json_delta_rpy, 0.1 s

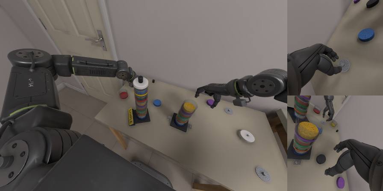R 503 -99 132, 0 0 -100, 50 86 0, 66, tips 12 0 104, 20 79 105, 5 79 105, -9 34 56, -18 33 50. L 515 250 43, 0 0 -100, -87 49 0, 24, tips 13 -21 104, 20 -58 105, 5 -57 105, -8 -34 55, -18 -32 50. Base. Camera 124 35 489, 59 29 -75, 44 -90 0

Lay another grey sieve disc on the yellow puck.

{"right": {"grip": 0.83}, "left": {"position": {"x": 0.0, "y": -1.1, "z": 0.0}}}
